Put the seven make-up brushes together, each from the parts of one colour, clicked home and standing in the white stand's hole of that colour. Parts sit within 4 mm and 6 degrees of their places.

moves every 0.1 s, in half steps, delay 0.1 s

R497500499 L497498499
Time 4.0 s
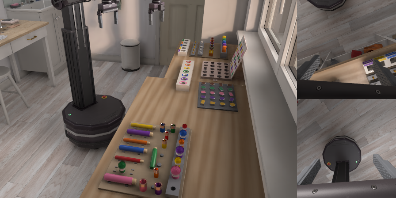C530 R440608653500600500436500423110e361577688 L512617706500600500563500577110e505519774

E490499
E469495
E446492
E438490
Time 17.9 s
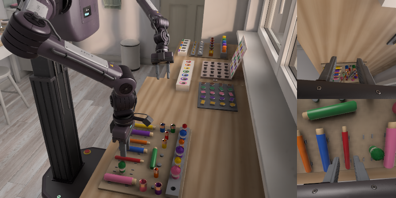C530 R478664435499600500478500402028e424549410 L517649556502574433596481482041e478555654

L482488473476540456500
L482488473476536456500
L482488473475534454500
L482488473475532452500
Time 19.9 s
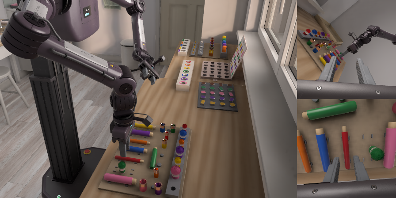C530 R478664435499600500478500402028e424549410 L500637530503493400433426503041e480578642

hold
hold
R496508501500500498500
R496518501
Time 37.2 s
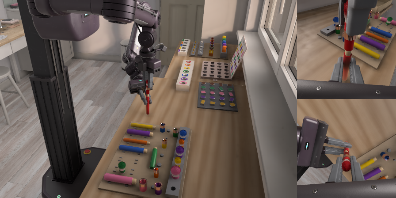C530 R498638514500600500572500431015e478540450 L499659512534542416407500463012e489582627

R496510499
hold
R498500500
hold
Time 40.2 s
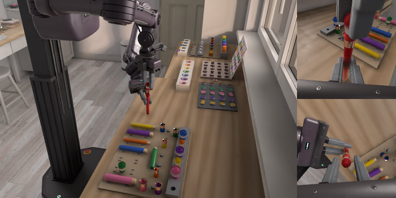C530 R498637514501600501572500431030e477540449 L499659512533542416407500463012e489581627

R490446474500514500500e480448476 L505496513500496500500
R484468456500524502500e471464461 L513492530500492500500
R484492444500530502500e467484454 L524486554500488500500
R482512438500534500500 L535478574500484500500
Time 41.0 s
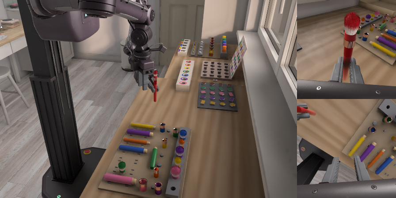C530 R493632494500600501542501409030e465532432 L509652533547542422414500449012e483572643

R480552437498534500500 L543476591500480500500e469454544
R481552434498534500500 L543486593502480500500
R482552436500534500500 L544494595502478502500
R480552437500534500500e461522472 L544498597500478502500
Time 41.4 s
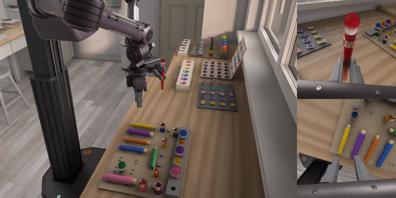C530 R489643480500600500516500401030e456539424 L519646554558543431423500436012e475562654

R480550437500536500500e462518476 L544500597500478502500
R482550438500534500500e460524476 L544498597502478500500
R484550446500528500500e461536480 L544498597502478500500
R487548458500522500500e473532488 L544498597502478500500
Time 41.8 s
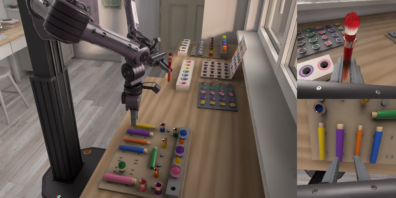C530 R485655466499600500490500401030e447544418 L529646575568545442435500424012e467556660

R490536475500514500500e489520496 L544500597502480500500
R497522488e500512502 L544498599500478500500
R499510496500502498500e500508502 L545498601500478500500
R498502500 L543498599500478500500
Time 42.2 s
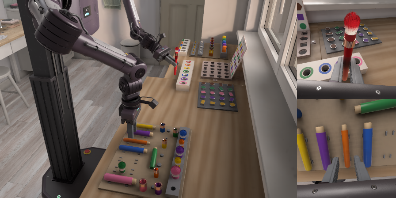C530 R483663460499600501478500402030e443549416 L539646597576545454448500414012e462552663

R498498500500500500500 L542498597500478500500
L542498597500478498500
L542498597502478498500
L542496597502478498500
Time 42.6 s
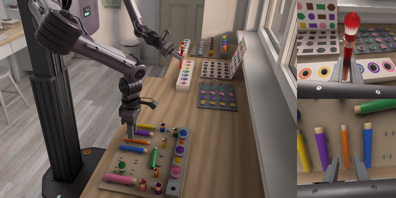C530 R483664460500600500478500402030e443550416 L549646620583545467463500407012e460550664

L540498598500478498500
L540498596500478498500
L538498588500480498500
L533500577500484498500
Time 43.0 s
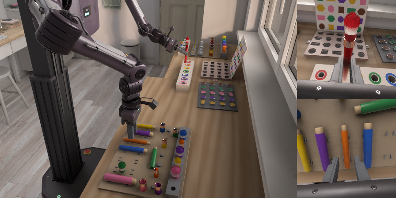C530 R483664460500600500478500402030e443550416 L559646641588543481479500402012e460551664

L522504552500488498500
L511504530502492498500
L503500512
R496500499
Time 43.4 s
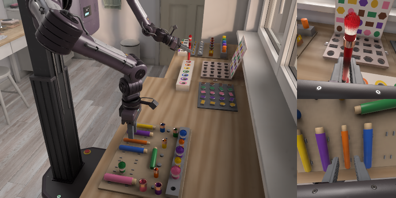C530 R484664460500600500478500402030e443550416 L565647654590542489488500401012e463553662

hold
hold
hold
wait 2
L497498497
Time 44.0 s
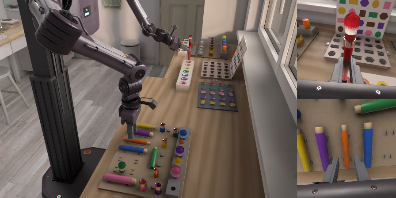C530 R483664460500600500478500402030e442550416 L565647655590542490488500401012e463553662

hold
hold
hold
R500508498 L498502498
R500518498 L498510498e517508492
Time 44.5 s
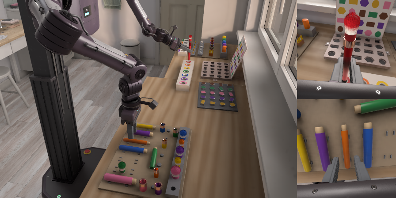C530 R483664460500600500478500402030e442550416 L565647654590542490488500401012e463554662

R500526498 L498518498
R500530498 L502522498
R498526500500500498500 L498528500
R498518498 L498526498
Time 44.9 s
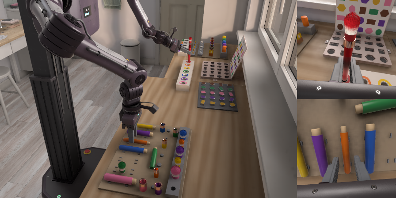C530 R484669460499600500478500402030e444553417 L565651654590542489488500401012e466556660

R498510498 L496520499
L498514498
L498506498
hold
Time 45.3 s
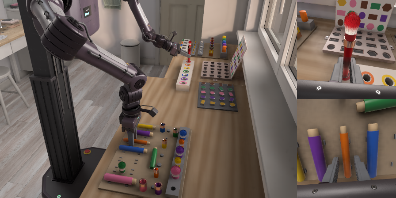C530 R484672460500600500478500402030e445554418 L565657654590542490488500401012e469560658

hold
R498498498500500500469 L498498498500500500515
hold
hold
hold
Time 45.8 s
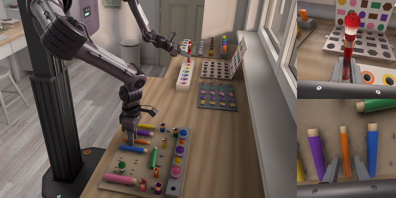C530 R484672460500600500478500402030e445554418 L565657654590542490488500401013e469560658

hold
hold
R498498500 L496496499
R498486500 L484490500
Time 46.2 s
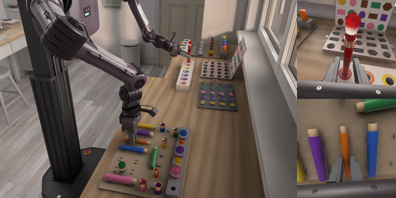C530 R484672460500600500478500402014e445554418 L565657654590542490488500401027e469560658

R500470502 L469484499498500498506
R501458512503494495500 L452478486496504499500
R504452526507486492500e492476493 L441476464492510500500
R507462541508480488500 L444478434484516500500
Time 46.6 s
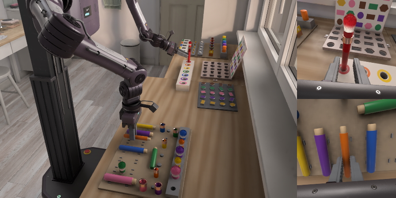C530 R484666462502600501480501402014e443552417 L559654653590542488487499401031e465557661

R512474553509476484500 L453486410479520498500
R513480559511472483500 L459490398477524499500
R513480559508470482500 L460490394476526501500
R512480561508472480500 L458492393476526501500
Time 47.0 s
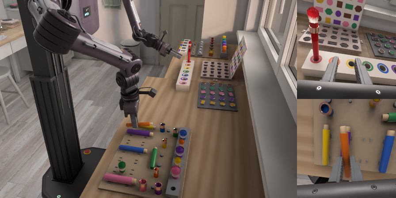C530 R487659473511599509498509400014e442549416 L548651635587538469473485405033e462555663

R512480561508472480500e507502505 L456490393476526501500
R511480559507472478500e510498506 L456490393476526503500
R511480559505472478500 L456490395476526503500
R513480559505474478500 L456492395479526505500
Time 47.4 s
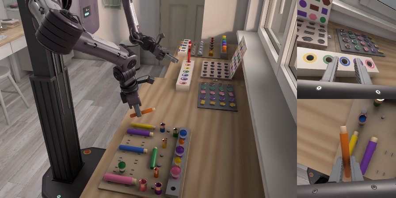C530 R490655486524596518522512403014e443549416 L539649612578532446456467416033e463557662

R513480561505474476500 L456490395479528505500
R512480561503474475500 L454490395479528505500
R511480559501474475500 L452490396479528507500
R511478557501476477500e521506514 L455490397479528507500
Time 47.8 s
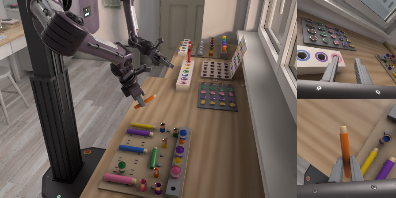C530 R493651500536590526543509410014e446552418 L529648589564524427442452434033e466561659

R509480551502478479500e520506514 L455490397479528507500
R506486538502484483500e515504511 L455490397481528506500
R503492524502490489500 L453488398481528506500e533532466
R500494510501496494500 L453488398481528508500e536530461
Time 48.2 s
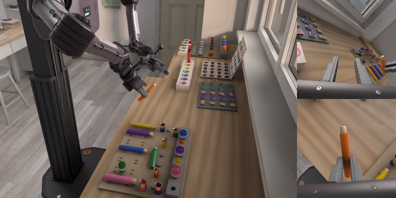C530 R495647511544583533558502418014e450553421 L519646566546514412433440456033e471567654

R498498500 L453490398483528508500
L453490400483528508500
L454490402484530510500
L454490406486528509500
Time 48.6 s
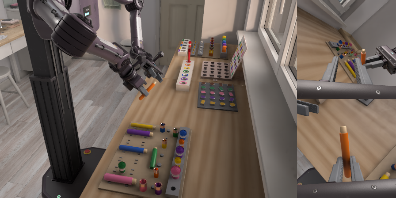C530 R496647513546582534559500419014e450553421 L509644543525503403430431480033e478575646

L459490415487526507500
L468492438491520504500
L479496462495512503500e516514470
L490498484
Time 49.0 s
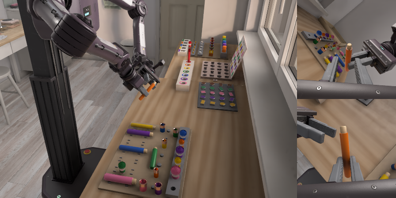C530 R496647512546582534559500419014e450553421 L501642525506494400432426500033e483581636

L497498497500502500500
hold
hold
hold
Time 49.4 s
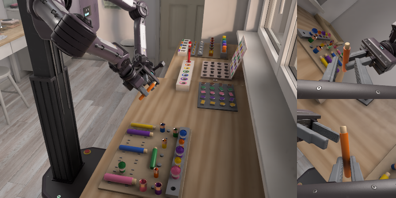C530 R496646512546582534559500419014e450553421 L500642523503493400433426503033e485582634

hold
hold
L498500502
hold
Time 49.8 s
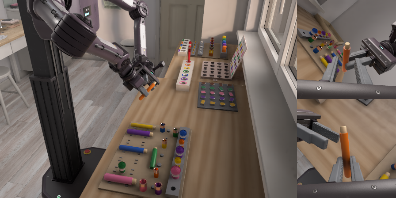C530 R496647512546582534559500419014e450553421 L500642523503493400433426503033e485582634

hold
hold
hold
hold
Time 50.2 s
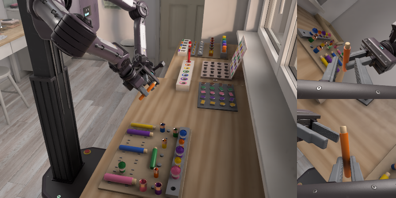C530 R496647512546582534559500419014e450553421 L500642523503493400433426503033e484582634

hold
hold
L497498488
L499496478
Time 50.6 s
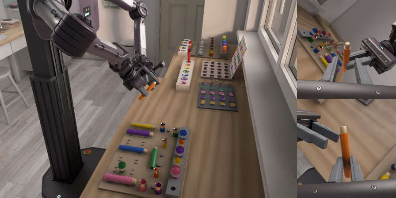C530 R496647512546582534559500419014e450553421 L500642523503493400433426503033e484582634

L501496467500500502500
L500496461
L498496466
L499498476
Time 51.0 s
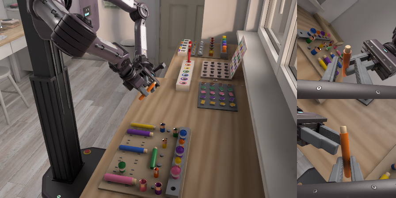C530 R496647512546582534559500419014e450553421 L500641516503493400434425503033e486584630

L499498488
hold
L498498500
L498498500500500500467
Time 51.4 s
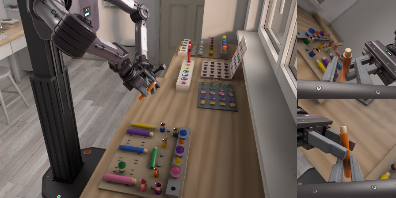C530 R496647512546582534559500419014e450553421 L500641513503493400434425503033e487584628

hold
hold
hold
hold
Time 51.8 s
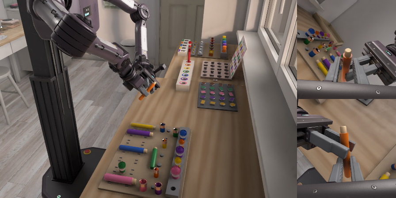C530 R496647512546582534559500419014e450553421 L500641513503493400434425503018e487584628

hold
R498500500500500500516
hold
hold
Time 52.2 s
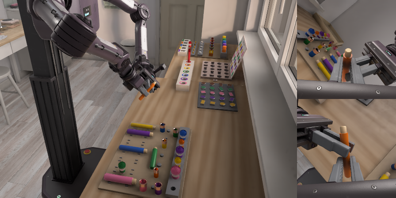C530 R496647512546582534559500419014e450553421 L500641513503493400434425503014e487584628

hold
hold
R498498500
R495492497
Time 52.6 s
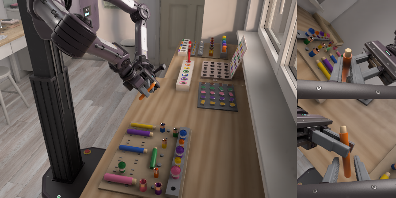C530 R496647512546582534559500419030e450553421 L500641513503493400434425503014e487584628

R492482492
R493478477497498503500
R503480456493496506500
R519492438488496511500 L498502500502500498500
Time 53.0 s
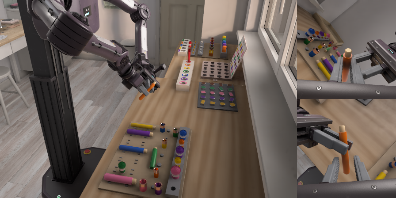C530 R495644510545583534560500420030e448551419 L500641513503493400434425503014e487584628

R537508426485496516500 L498504500505498493500
R550516419484494518500e516474507 L498508498509494486500
R553520416484494518500e525474513 L498512498516490480500
R551520415482494518500 L498514498519490475500
